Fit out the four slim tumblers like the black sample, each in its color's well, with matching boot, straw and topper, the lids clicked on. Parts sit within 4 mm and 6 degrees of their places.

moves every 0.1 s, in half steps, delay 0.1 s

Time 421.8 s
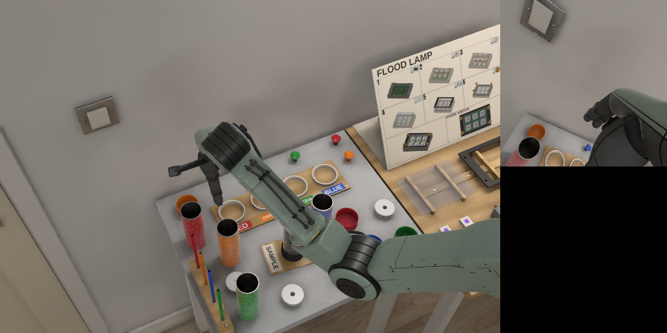C552 R470755443500600500479500598115t519487648i527625649m505626650r484626645e543747380

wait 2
Ri501500500m501500500r500488501
Ri502500500m502500500r500451492
Ri503500500m502500500r502430465
Rm502500500r503440438
Rr504472444
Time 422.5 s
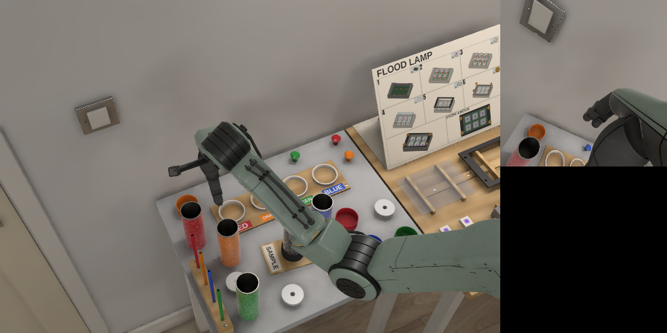C552 R470755443500600500479500598115t519487648i529625649m507626650r483577636e543747380

hold
hold
R504500499i500499500
R524502499t500504501i500494501m500496500
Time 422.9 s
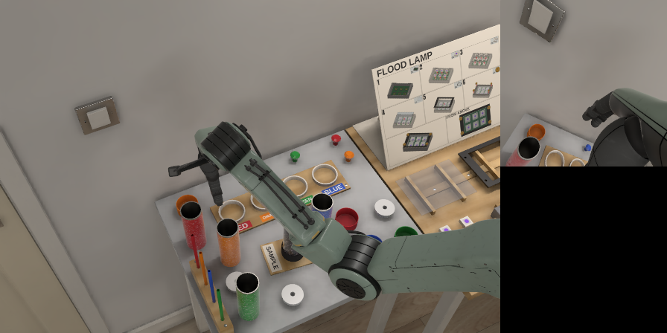C552 R470755443500600500479500598115t519487647i530625649m508626650r487549580e543747380

R552504498t500507501i500491501m500493500
R579512497500496500500t500510501i500489500m500490500
R594520497500490500500t500510500i500489500m500489500
R602526496500484500500t500510500i500490500m500489500
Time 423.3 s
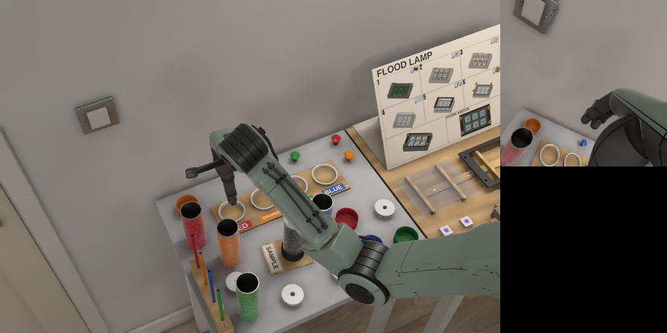C552 R481757442500600500478500598104t520494649i530615650m508619650r487549580e550753379

R600526495499478498500t500510500i500496500m500489500
R600528495499474498500t500505500i500496500m500495500
R599532496499472498500t500501500i501500500m501500500
R597534497499470498500t500507500i500496500m500498500r500500498
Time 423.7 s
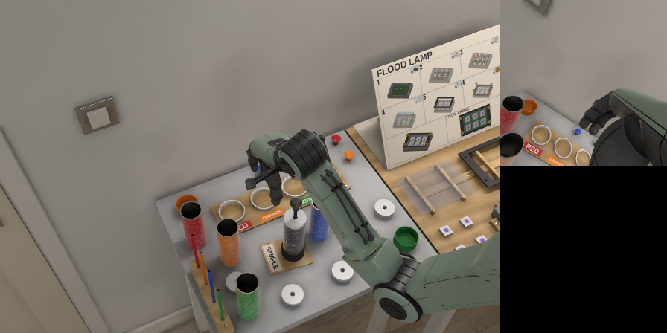C552 R503762441499600501463499593081t520506649i530606650m508606650r487549580e568763375

R597536497499470498500t500501500i500499500m500498500r499500500
R596542499500470500500t500503500i500498500
R593546498500468500500t500498500i500501500r500500501
R590548498499468498500t500499500
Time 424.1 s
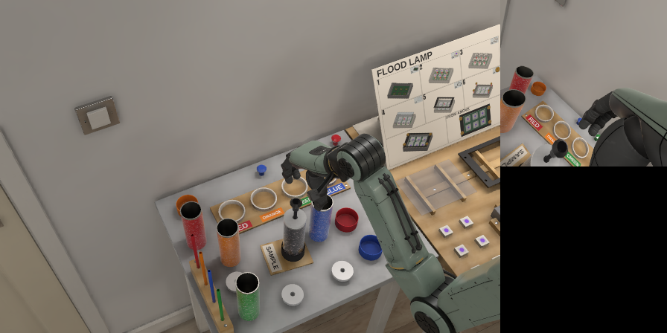C552 R524771441500600501442499581077t520508649i530604650m508605650r486549580e586770368

R588552499499468498500
R587556498500468500500
R584558497500468500500
R580564495499468498500
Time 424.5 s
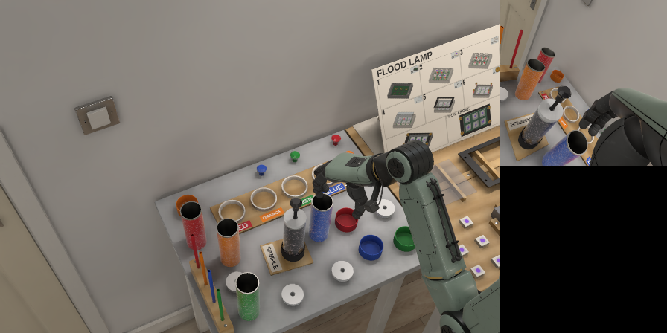C552 R544782440499600500423499564078t520508649i531605650m508605650r487549580e598773358

R575570495499470498500
R563580496502470499500
R550586496502472499500
R536592497499474498500
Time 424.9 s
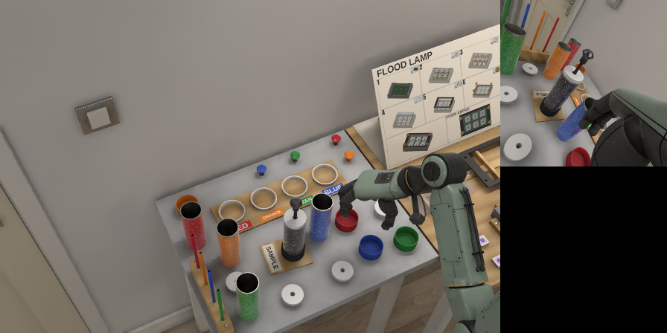C552 R560798439499600500410499544078t520508649i531605650m508605650r487549580e602773352

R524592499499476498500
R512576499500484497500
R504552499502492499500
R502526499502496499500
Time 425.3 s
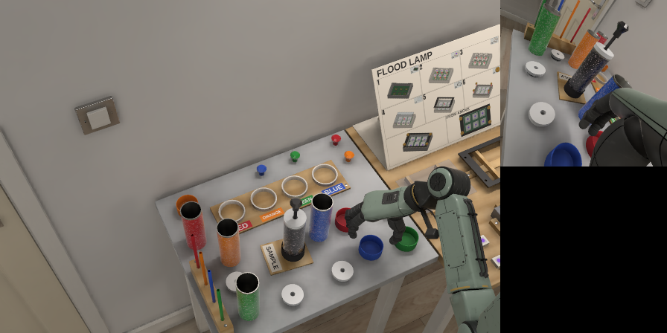C552 R566817439499600500404499528078t520508649i531605650m508605650r487549580e603773351

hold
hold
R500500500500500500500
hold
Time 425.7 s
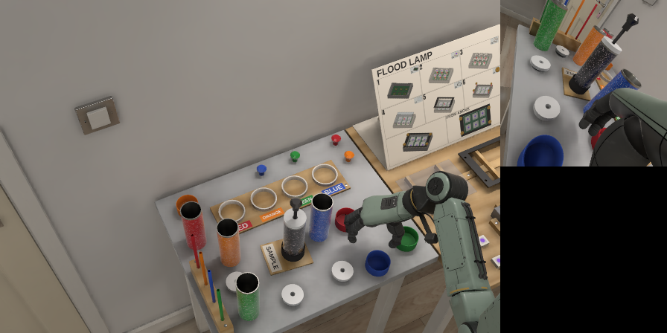C552 R566820439500600500403499526078t520508649i531605650m508605650r487549580e603773351

R502488493
R506468482
R510470464
R513490449
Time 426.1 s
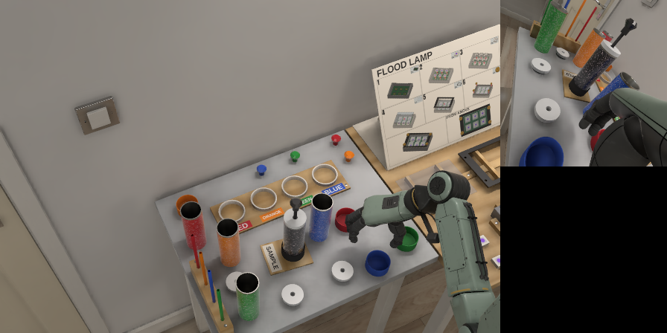C552 R567817437499600500403499526078t520508649i531605650m508605650r487549580e603773349

R510512451
R507528469
R503528488
R502516496
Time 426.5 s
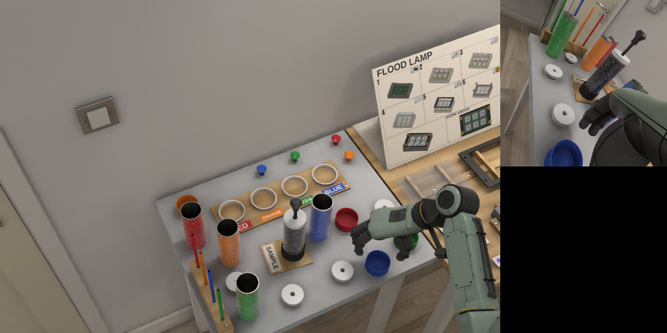C552 R569818428499600501403499526078t520508649i531605650m508605650r487549580e603773340

hold
hold
hold
R498506501t500503500i500497500m500496500
